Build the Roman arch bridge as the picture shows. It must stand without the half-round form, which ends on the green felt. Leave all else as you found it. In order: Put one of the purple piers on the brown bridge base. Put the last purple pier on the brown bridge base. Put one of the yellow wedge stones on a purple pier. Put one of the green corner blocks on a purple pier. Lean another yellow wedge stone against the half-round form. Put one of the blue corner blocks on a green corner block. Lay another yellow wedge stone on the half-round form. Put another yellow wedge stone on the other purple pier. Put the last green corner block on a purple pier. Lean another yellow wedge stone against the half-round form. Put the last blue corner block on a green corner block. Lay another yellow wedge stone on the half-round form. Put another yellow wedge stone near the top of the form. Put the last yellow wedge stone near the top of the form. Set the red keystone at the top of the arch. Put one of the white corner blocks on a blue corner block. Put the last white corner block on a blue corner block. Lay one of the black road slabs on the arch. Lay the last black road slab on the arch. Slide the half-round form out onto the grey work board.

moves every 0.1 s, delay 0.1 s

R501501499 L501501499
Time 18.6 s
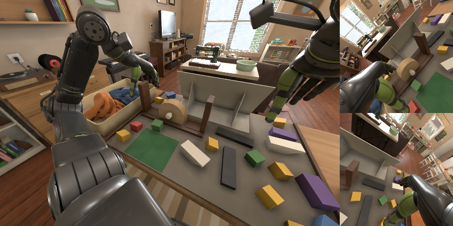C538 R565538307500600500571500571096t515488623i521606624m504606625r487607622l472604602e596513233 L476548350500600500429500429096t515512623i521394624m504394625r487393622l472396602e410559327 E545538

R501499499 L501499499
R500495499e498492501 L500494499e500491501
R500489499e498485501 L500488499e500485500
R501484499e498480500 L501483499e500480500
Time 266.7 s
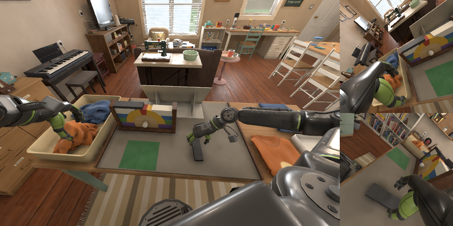C545 R538634330500600499400500499062t515508624i524585625m507585626r490540566l478539560e618559294 L418577309500600500518500402062t514492624i524415625m506415625r490460566l479461560e370555234 E480545

R500513499502499499500
R500518499
R500521499t500505500i500495500m500495500
R500517500
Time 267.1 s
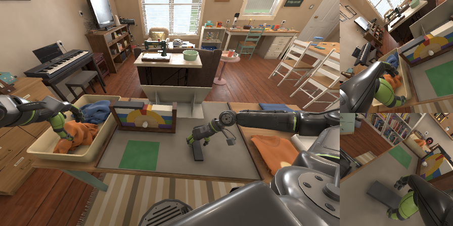C545 R538640330501600501400501498062t515508624i524585625m507585626r490540566l478539560e618560295 L418577309500600500518500402062t514492624i524415625m506415625r490460566l479461560e370555234 E480545

R500511499i500495500m500495500
Rt500504500i500495500m500495500
R500502499t500504500i500495500m500494500
Rt500504500i500495500m500494500
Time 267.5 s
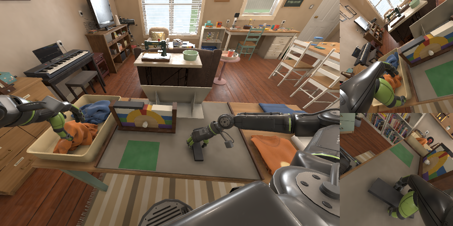C545 R538644330501600501400501498047t515515624i524577625m507577626r490540566l478539560e616562296 L418577309500600500518500402062t514492624i524415625m506415625r490460566l479461560e370555234 E480545

Rt500504500i500495500m500494500
Rt500504500i500495500m500500499
Rt500502500i500499500m500498499
Rt501509498i499496499m499495498r500500499l501501498
Rt501516497i499493498m499492498r500500497
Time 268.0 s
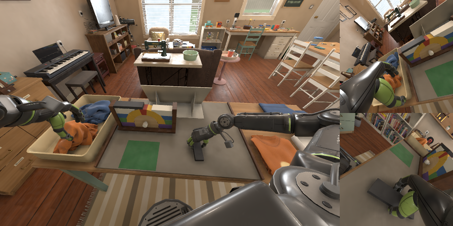C545 R538644330501600501400501498043t515516625i524574626m507575625r490540566l478539560e616562296 L418577309500600500518500402062t514492624i524415625m506415625r490460566l479461560e370555234 E480545

R500499499t501518497i499492498m500491498l501501497
R500492499i499491499m500491498r500500497
R499481500501502500500m500491498r500500497l501500498
R496466503501510500500r500500497l500500498
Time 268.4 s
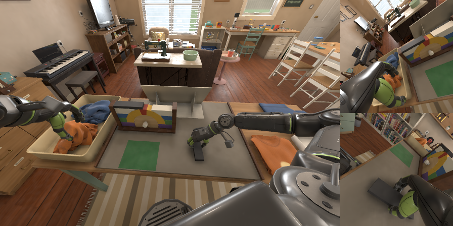C545 R538643330501600501400501499040t515518624i524573625m506573625r490540563l479540557e617562296 L418577309500600500518500402062t514492624i524415625m506415625r490460566l479461560e370555234 E480545

R492454505500518500500i499491498r500500497l500500498
R488447507499524500500
R484445510500527500500r500501497l500501498
R480445513500528500500
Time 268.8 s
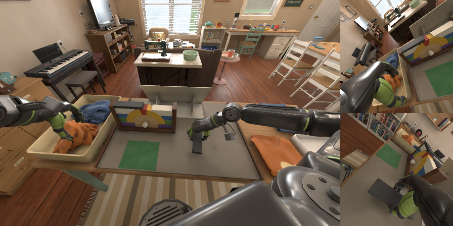C545 R534621333501600501404501527040t515518624i524573625m506573625r490540559l479540554e620557291 L418577309500600500518500402062t514492624i524415625m506415625r490460566l479461560e370555234 E480545

R478446514499529500500e490491518 Le499498501
R475448516499529500500r500501499l500501498e482487529 Le499498501
R471451519500529500500e472485538
R465459522500529500500e461483546
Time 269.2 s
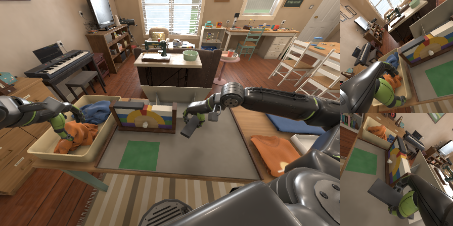C545 R526601339501600500421501561040t515518624i524573625m506573625r490541557l478541552e616555298 L418578309500600500518500402062t514492624i524415625m506415625r490460566l479461560e370556234 E480545

R460466526500528500500r500501499e452479548
R455478529500528500500
R452491531500528500500
R451502532500528500500
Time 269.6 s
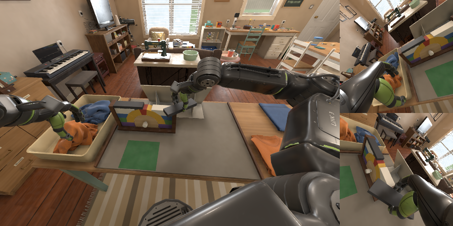C545 R509585351501600500453501588040t515518624i524573625m506573625r490542556l478542551e596546318 L418577309500600500518500402062t514492624i524415625m506415625r490460566l479461560e370555234 E480545

R453509531501527500500
R461515526501524500500
R471518520501519500500e453500511
R483519512500513500500
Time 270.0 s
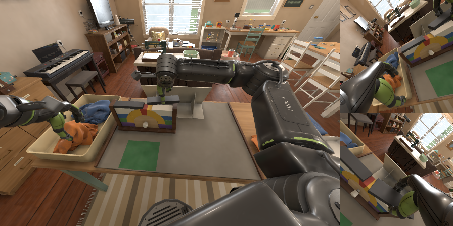C545 R489587364501600500491500600040t515518624i524573625m506573625r490542556l478542551e568544330 L418577309500600500518500402062t514492624i524415625m506415625r490460566l479461560e371555234 E480545

R493516505500509501500
R499510501
R501504500501501500500
hold
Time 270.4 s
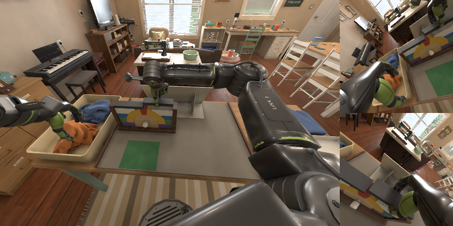C545 R484592367500600500506500600040t515518624i524573625m506573625r490542556l478542551e559545331 L418577309500600500518500402062t514492624i524415625m506415625r490460566l479461560e371555234 E480545

Rt500518496r499501500
hold
hold
R502501499
